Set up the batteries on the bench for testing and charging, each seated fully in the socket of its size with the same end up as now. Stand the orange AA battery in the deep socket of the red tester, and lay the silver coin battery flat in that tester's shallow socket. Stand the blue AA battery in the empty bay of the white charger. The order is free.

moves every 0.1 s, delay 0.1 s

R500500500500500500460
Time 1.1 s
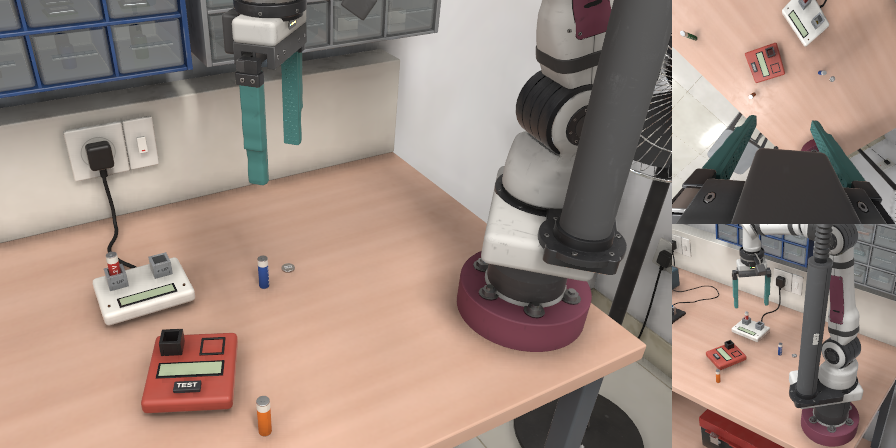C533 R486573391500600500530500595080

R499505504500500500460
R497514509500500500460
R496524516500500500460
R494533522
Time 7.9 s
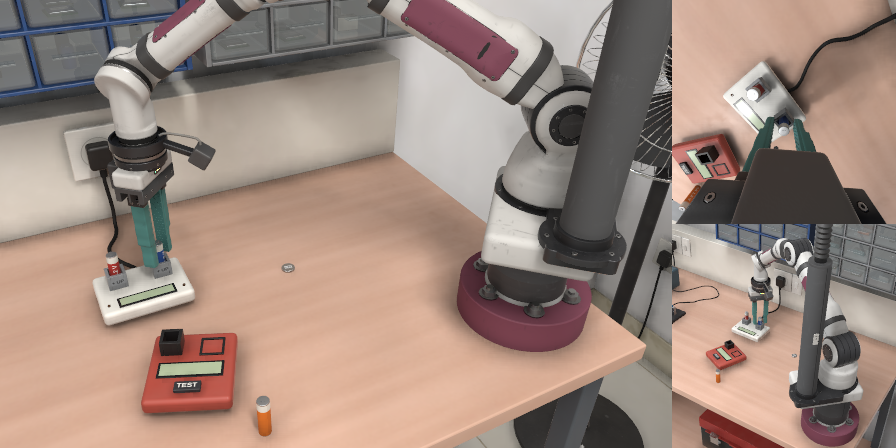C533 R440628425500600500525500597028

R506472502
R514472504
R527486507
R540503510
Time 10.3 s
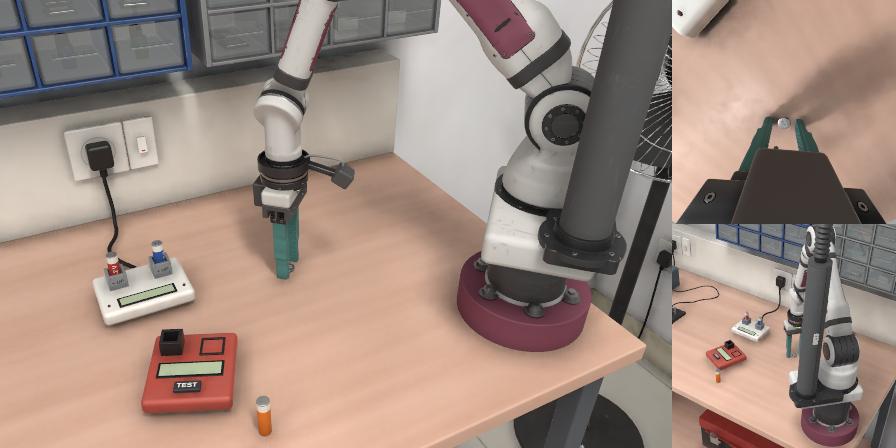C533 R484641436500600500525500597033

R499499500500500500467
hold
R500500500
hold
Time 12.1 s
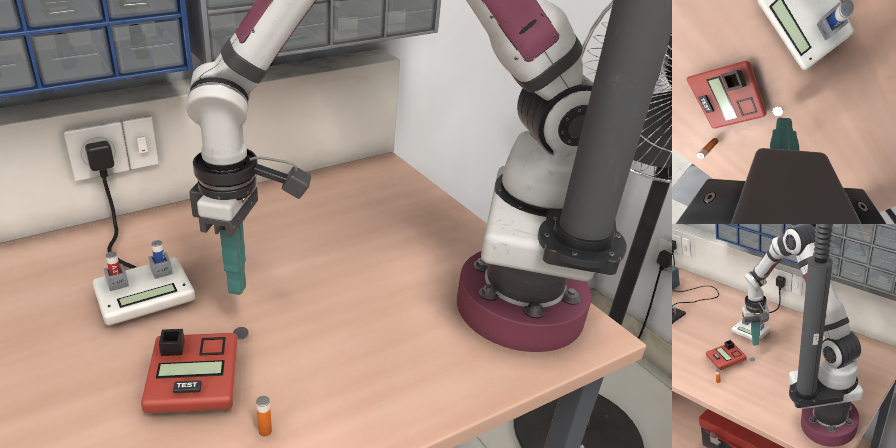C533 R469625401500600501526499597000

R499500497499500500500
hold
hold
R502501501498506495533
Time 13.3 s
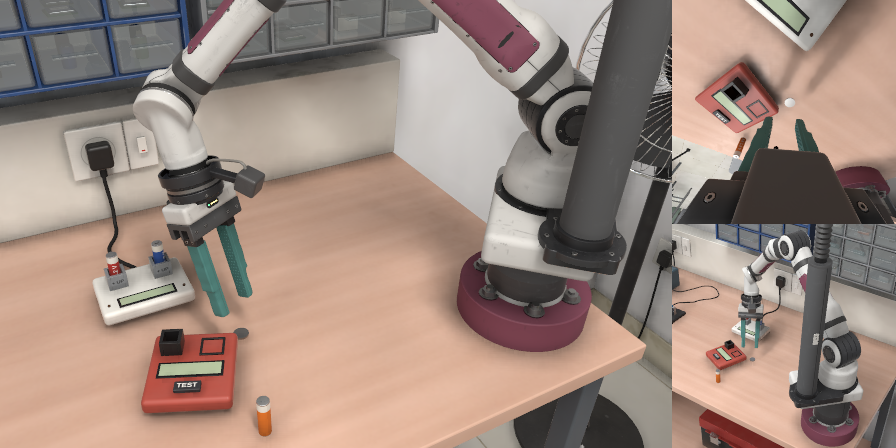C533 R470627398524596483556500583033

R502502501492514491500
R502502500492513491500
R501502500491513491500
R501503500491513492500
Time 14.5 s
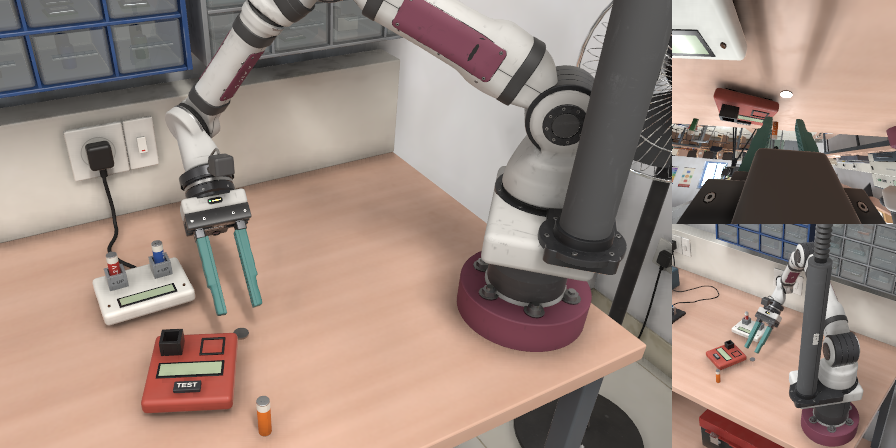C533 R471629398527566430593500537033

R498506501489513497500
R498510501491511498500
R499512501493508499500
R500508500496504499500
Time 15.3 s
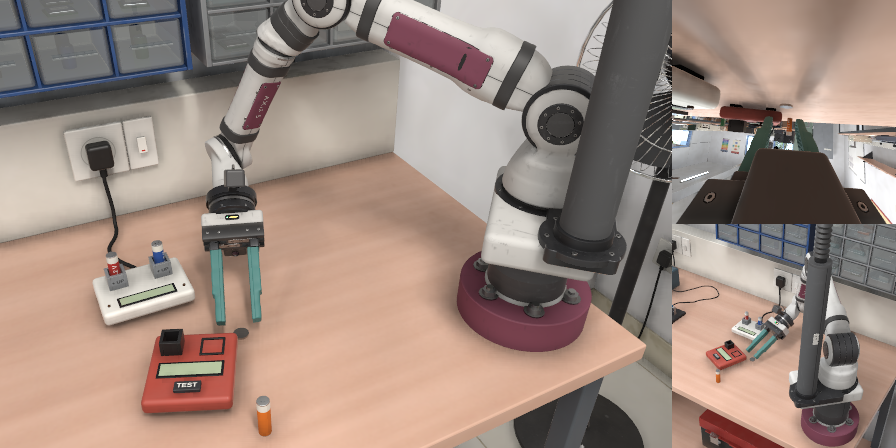C533 R471634399513550414599500515033

R501510500
R501512500
R500510500
R500506500
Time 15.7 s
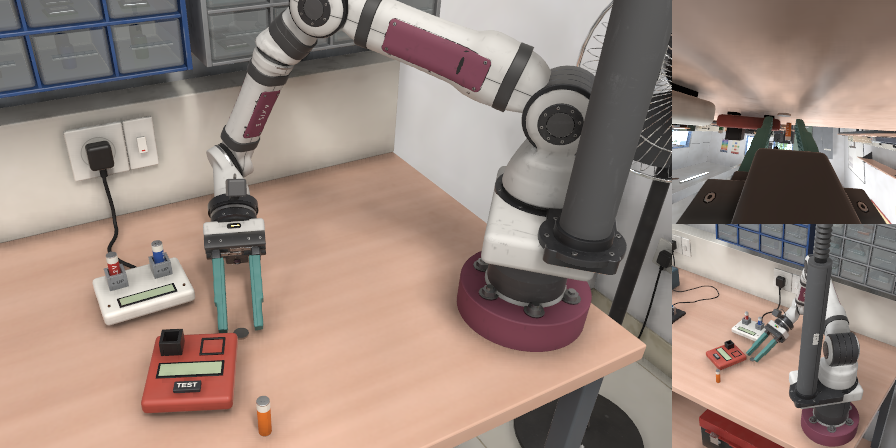C533 R471638399514550414599500516033

R500502500
hold
R500500500500500500467
hold
hold
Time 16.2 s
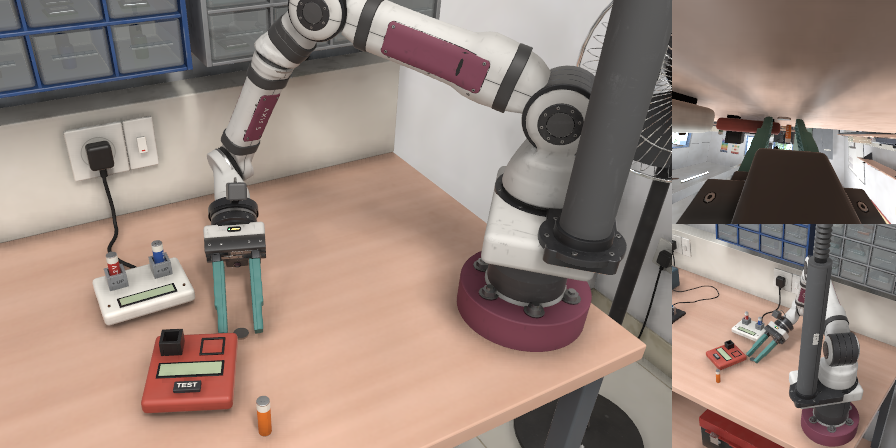C533 R471639399514550414599500516033

hold
hold
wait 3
R500489500
R500478500501500500500
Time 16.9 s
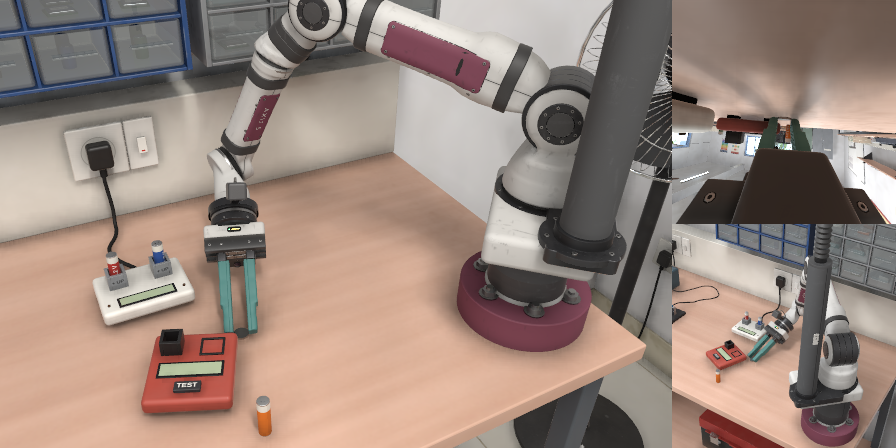C533 R471639399514550414599500516019

R500473501503500501500
R501474502506500501500
R502482504510500501500
R503491505514500502500
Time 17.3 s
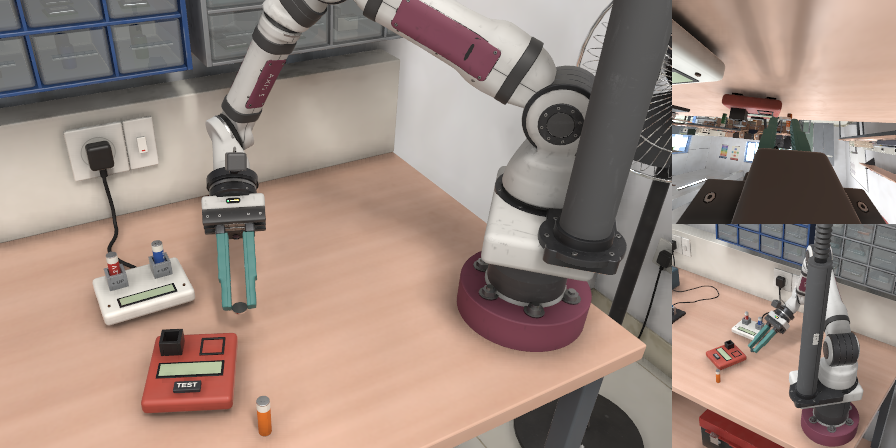C533 R471628399512556418599500515019

R503496506517500502500
R503499507518500502500
R504501508518500502500
R504502508518500503500
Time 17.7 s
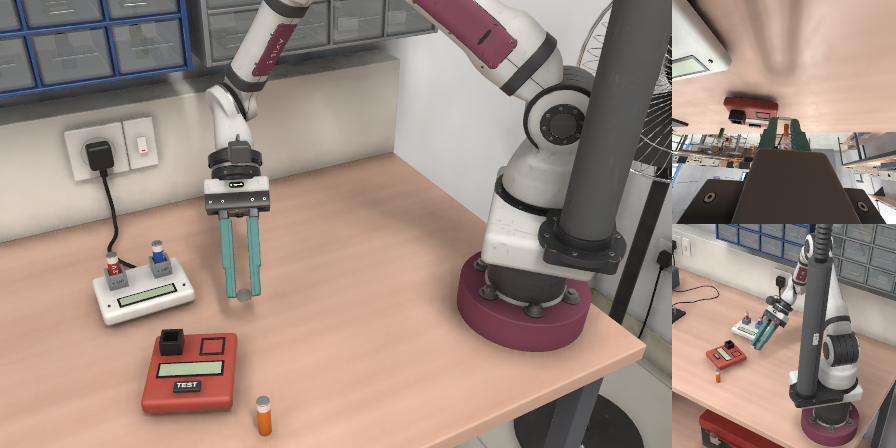C533 R473627402510575434599500514019

R503503508519501503500
R503504508519501502500
R503503508519500502500
R504503508518500502500
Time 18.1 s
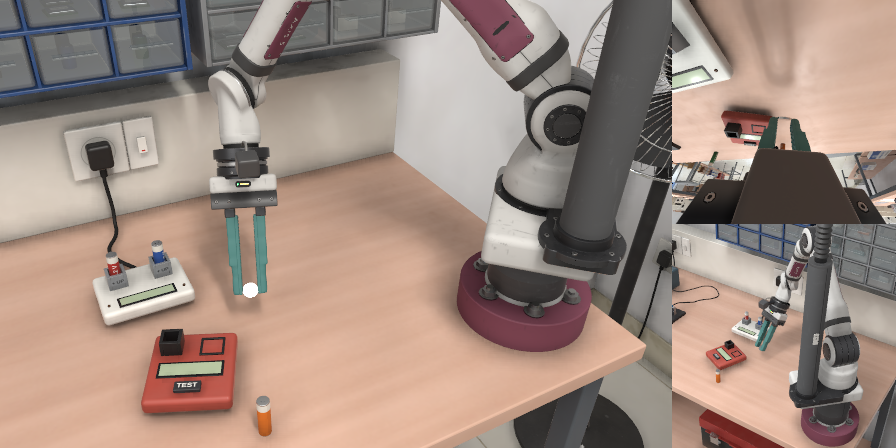C533 R474628406506590457599500513019

R504504508518500502500
R504504509519501502500
R503503509519501503500
R503503508518500503500
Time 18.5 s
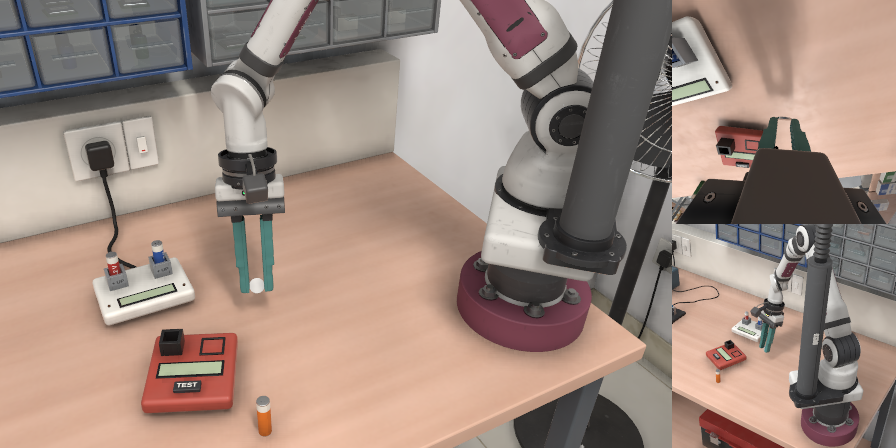C533 R476630409502599483599500513019

R503503508519500502500
R503503509519501502500
R503503509519501502500
R504502509519501502500
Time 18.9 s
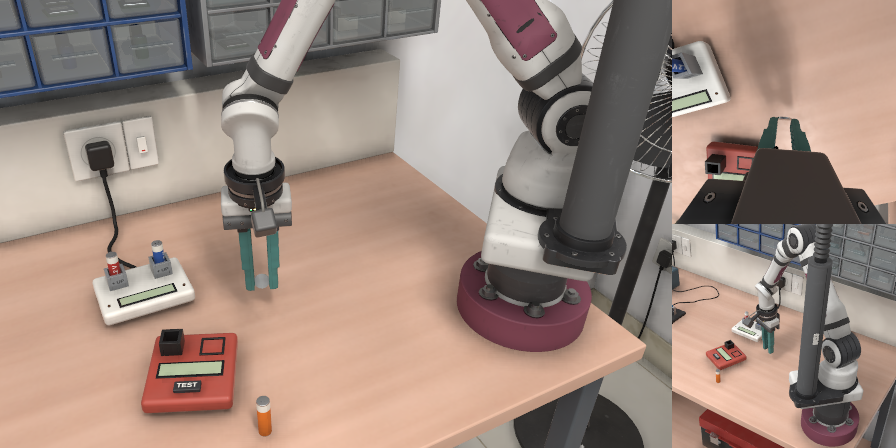C533 R477631413499599510599500513019

R504502509519501502500
R503503509518501503500
R503503509518501503500
R503503508518501502500
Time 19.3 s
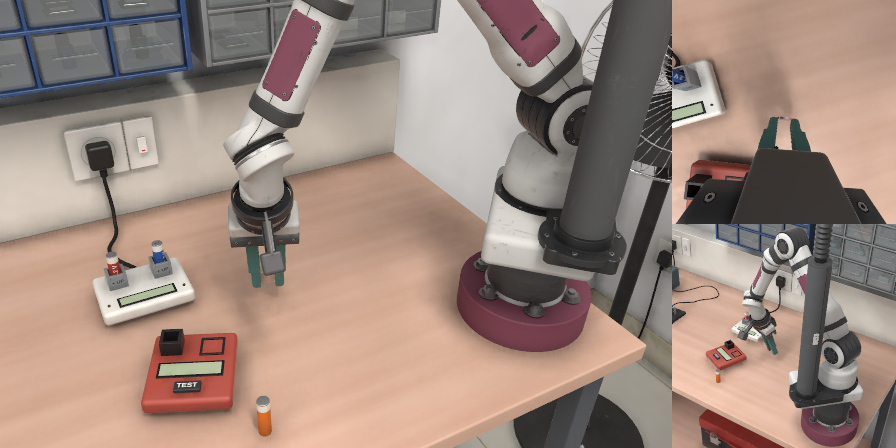C533 R479632417496593537599500511019

R503503508518501502500
R503504508519500502500
R503506508518500502500
R503509507517500502500
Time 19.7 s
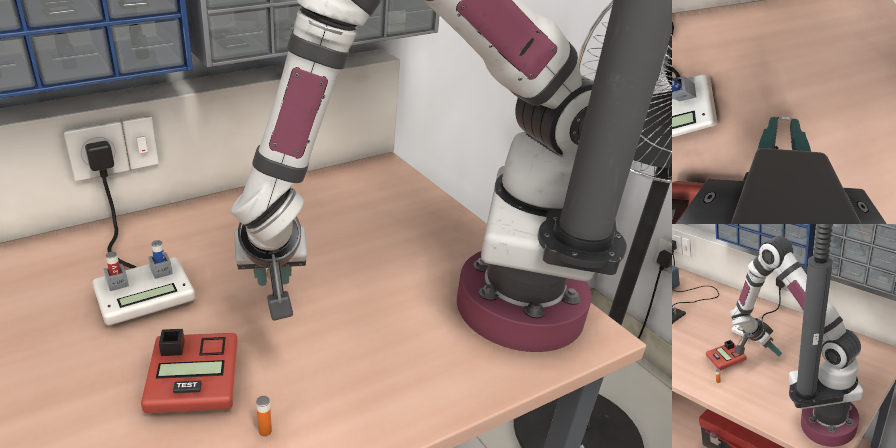C533 R480634420494579561599500511019

R503513506514500502500
R501514503509500502515
R501509502504500501500
R501504501501500500500
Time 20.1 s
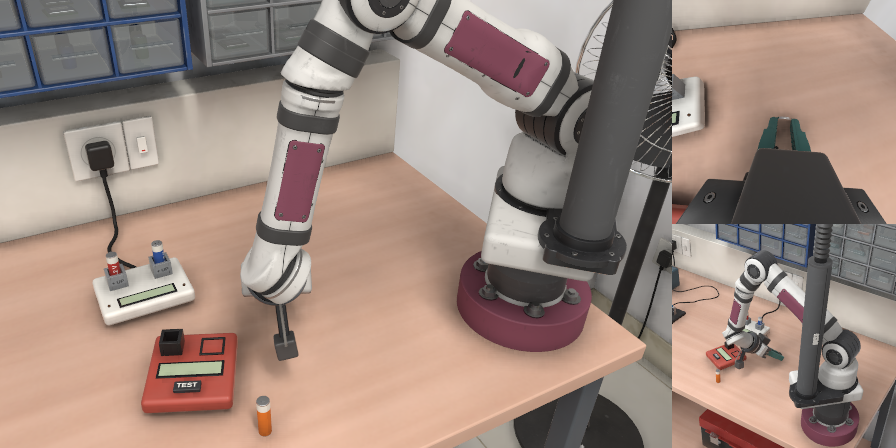C533 R481639422492567574599500510019

R500501500
hold
hold
hold
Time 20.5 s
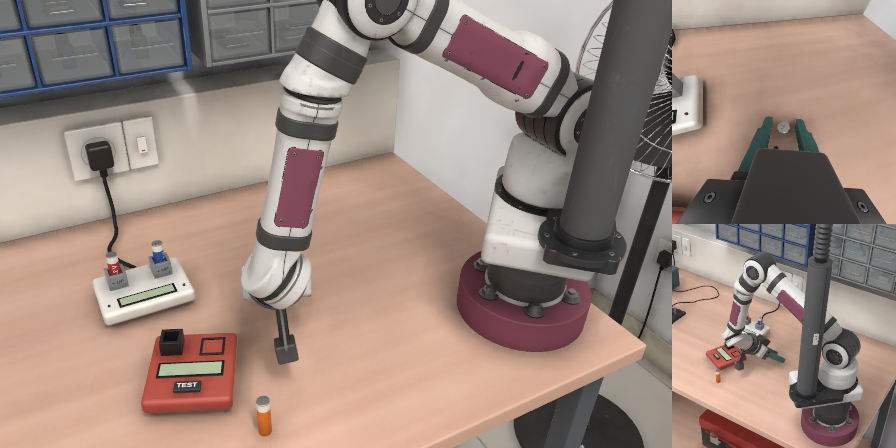C533 R481639422492567574599500510034

R500495500496497499500
R499490500492493499500
R498491500490490498500
R498495500489489497500
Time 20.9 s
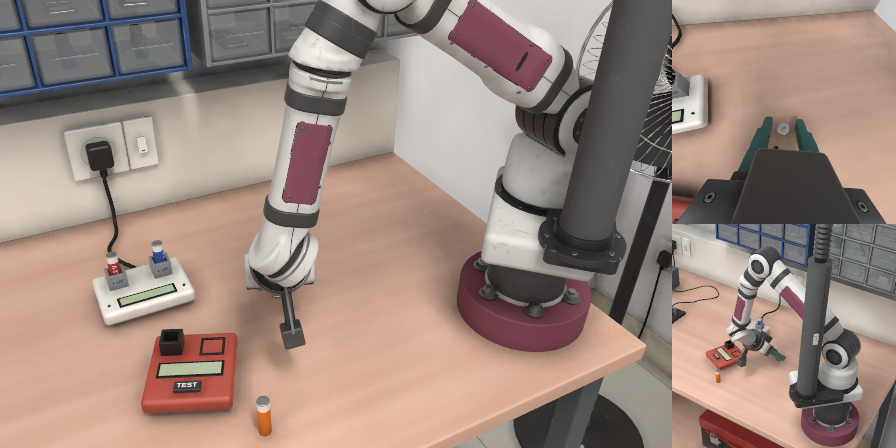C533 R481637422488572568599500517034

R498497500488488497500
R499498500487488497500
R499498499487488496500
R499499499488488495500
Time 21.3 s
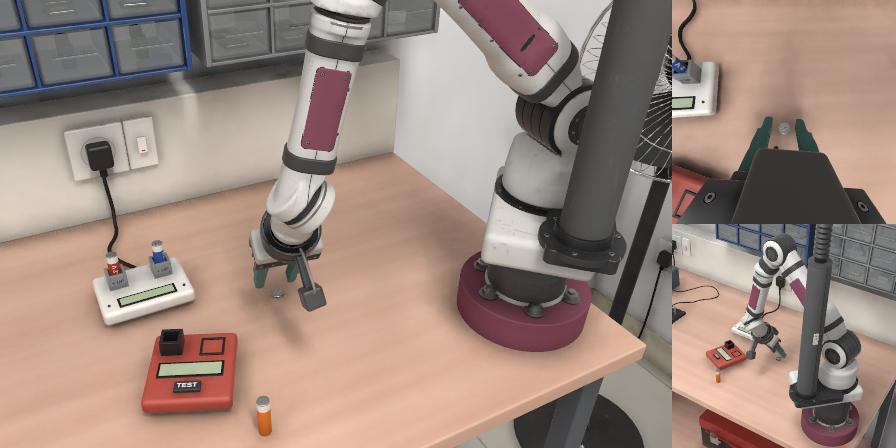C533 R480635422481584551594500534034

R500499499488488494500
R500499500488488493500
R500499500488488493500
R500499500488488493500
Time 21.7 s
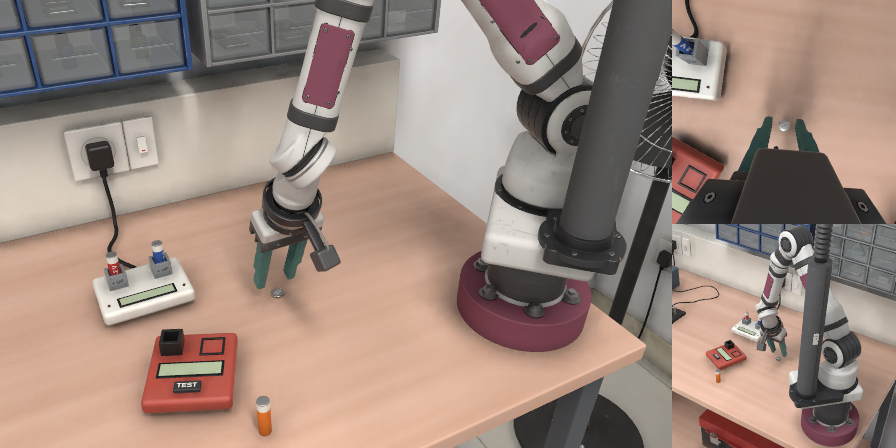C533 R480635422482593531586500551034

R501499500489487492500
R501498500490487492500
R501499500490487491500
R501500500490487491500
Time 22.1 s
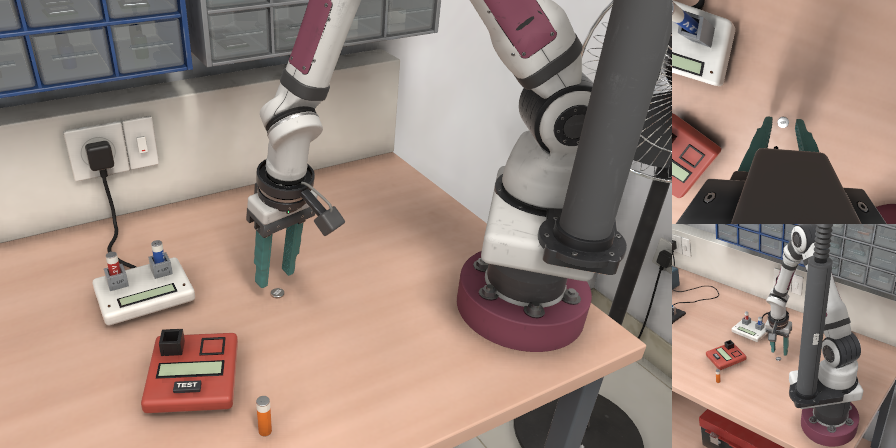C533 R480634422489599513576500565034

R501503499491488491500
R501506499493491493500
R501505499496494496500
hold
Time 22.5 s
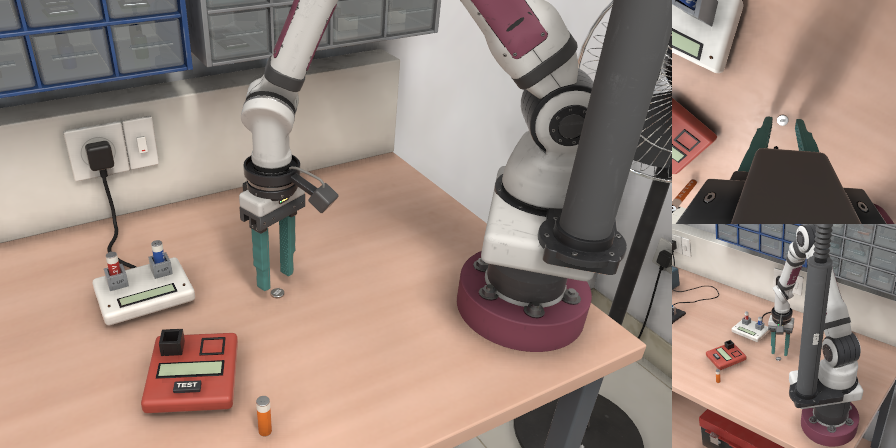C533 R480636422499600500565500576034

hold
hold
R500505498
R501510497
R501511498
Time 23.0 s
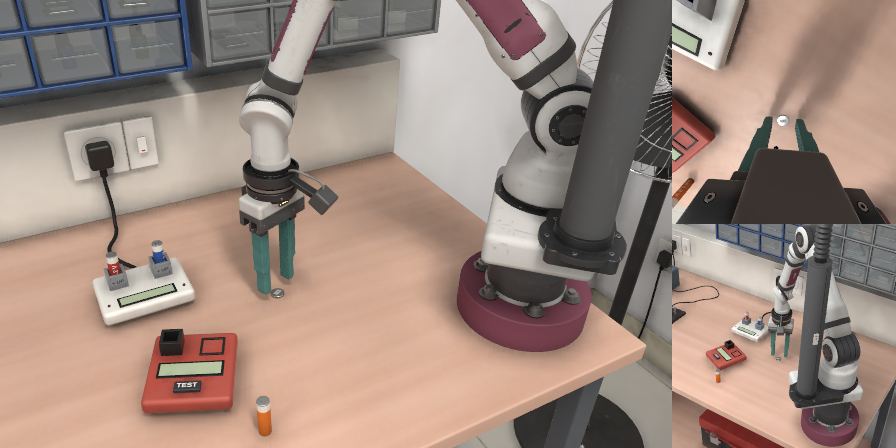C533 R481638421500600500564500577034

R501509499
R501506499
hold
hold
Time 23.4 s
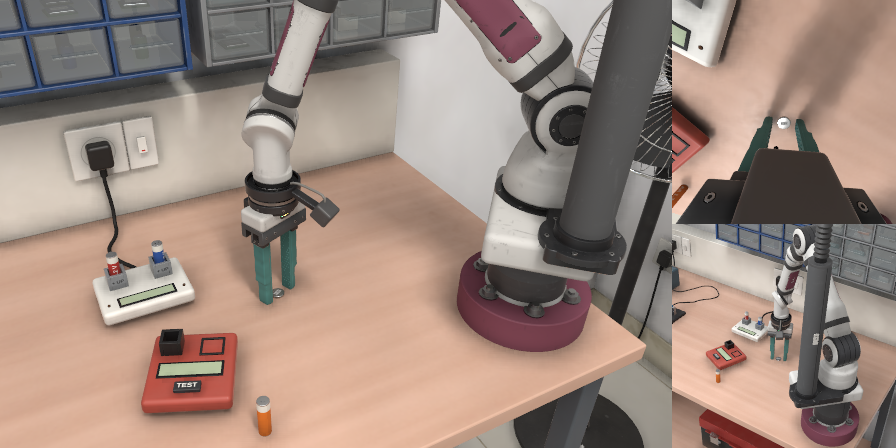C533 R481641421500600500564500577034

R500500500500500500467
hold
hold
hold
hold
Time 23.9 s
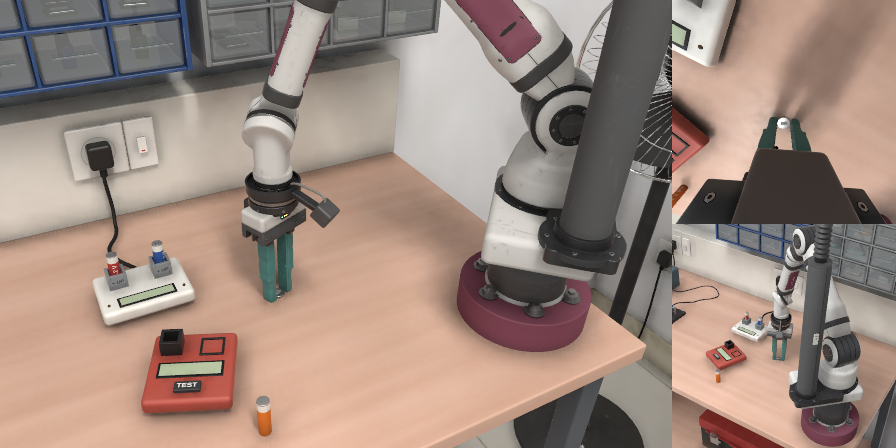C533 R481641421500600500564500577019

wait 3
R499491499
R498481497500499500500
R494476489500497499500
R490475479500494499500
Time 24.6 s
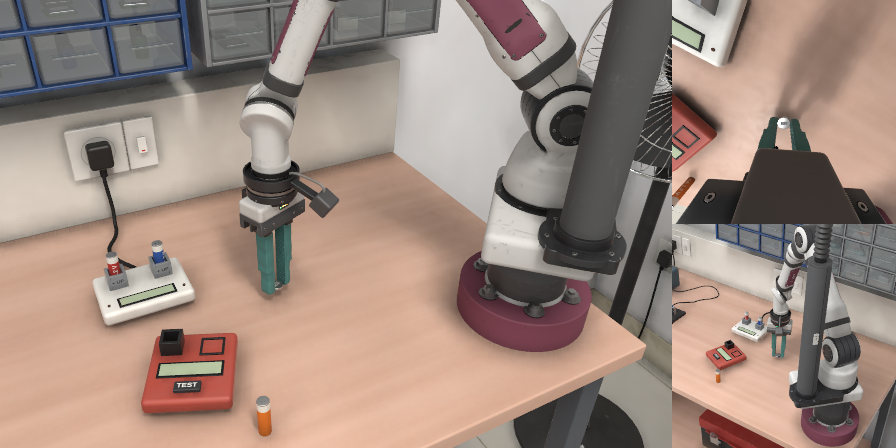C533 R480636420500600500563500578019

R485481468500491500500
R481489461499488500500
R479494458499487500500
R478495458499487500500
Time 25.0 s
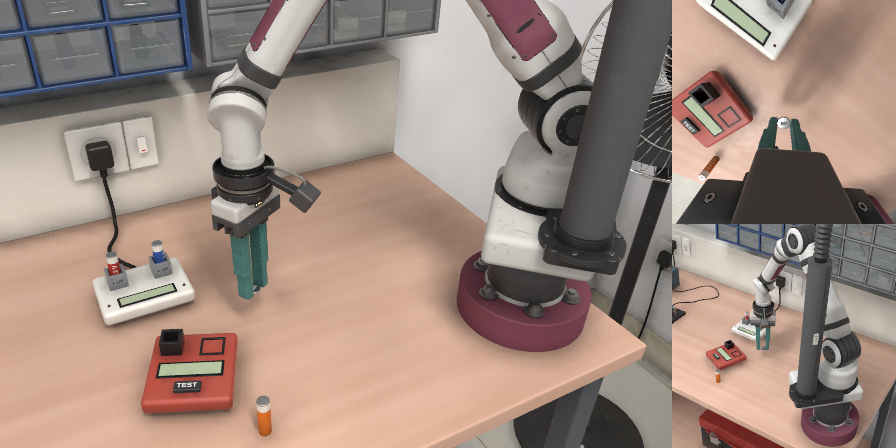C533 R473628406500600501551499586019

R480497459499488500500
R482500463499489501500
R487508475498492501500
R493514487
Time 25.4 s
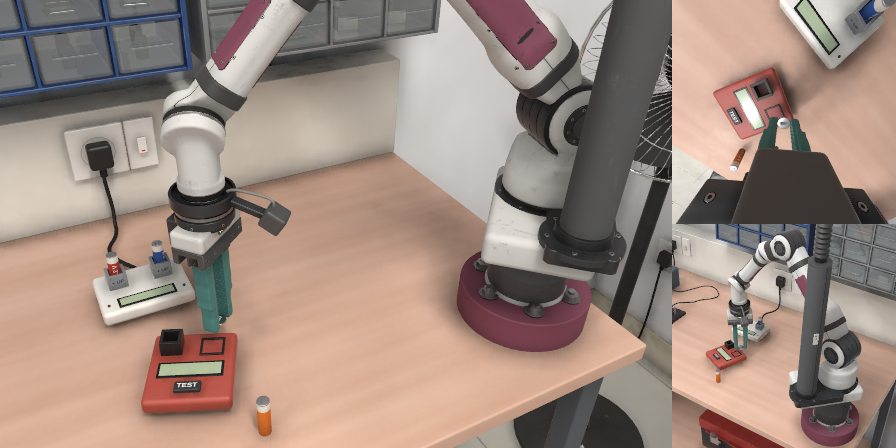C533 R465628390500600501536499593019

R498511495499499500500
hold
hold
hold
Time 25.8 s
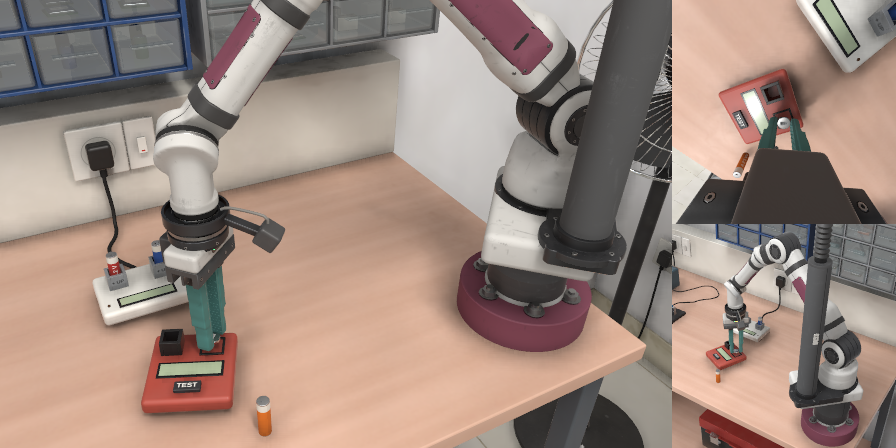C533 R464631388500600500535500594019

R499503500
R499506500
R499507500
R500506500500500501510
R501504500500500500507
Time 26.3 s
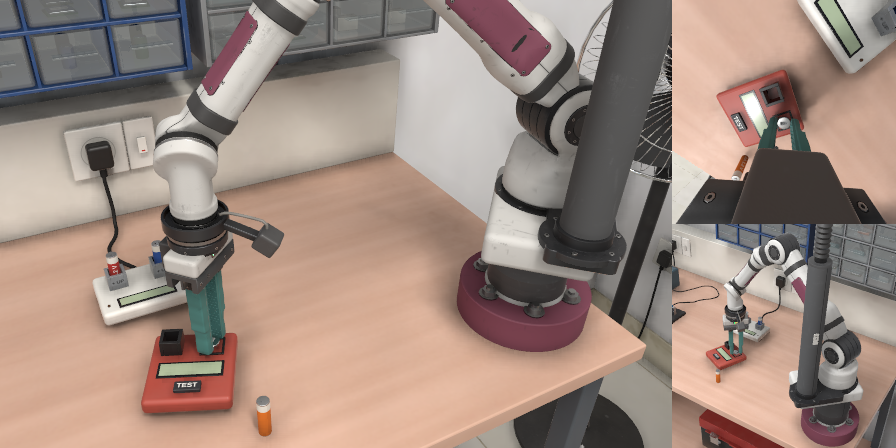C533 R464633388500600500534500594019

hold
R500501501
hold
hold
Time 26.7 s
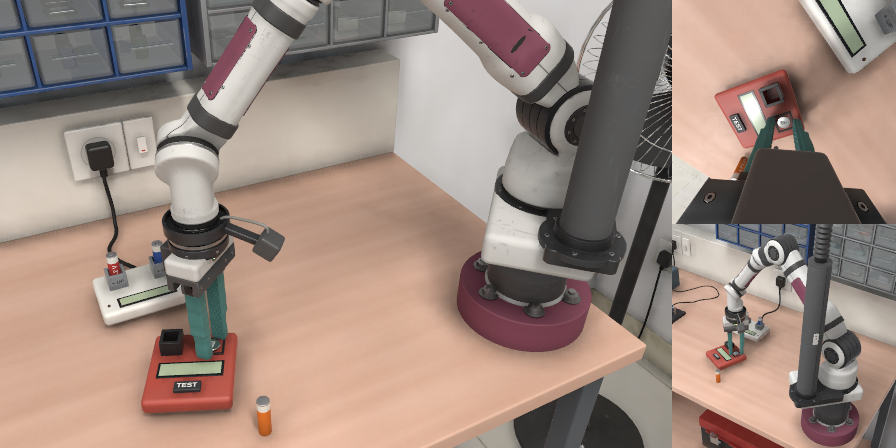C533 R464634388500600500534500594025

hold
R500498500
R500495500
hold
R500498500
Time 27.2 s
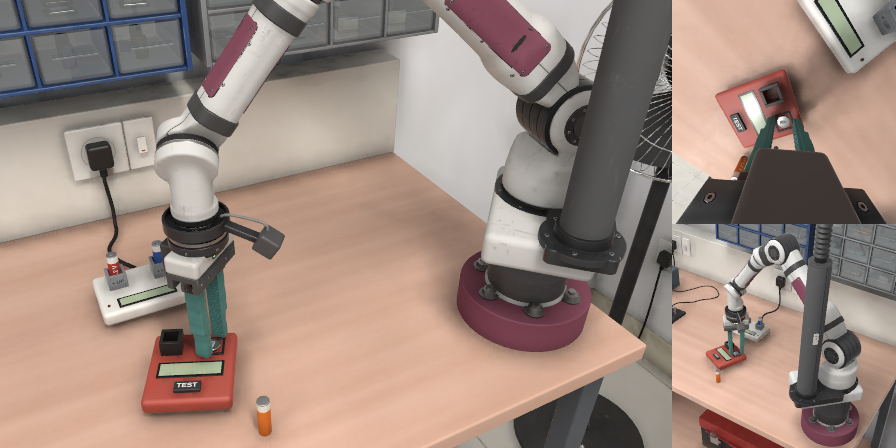C533 R464633388500600500534500594026

hold
R500499500500500500486
hold
hold
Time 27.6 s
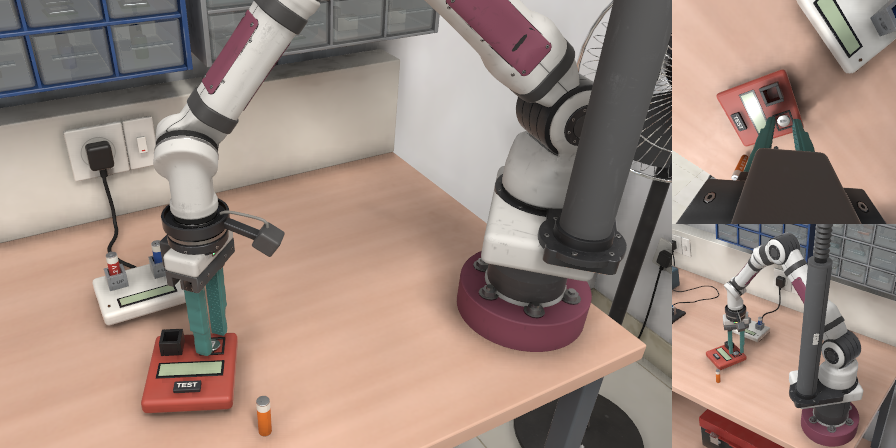C533 R464632388500600500534500594023

hold
R500502500
R500505500
R500508500
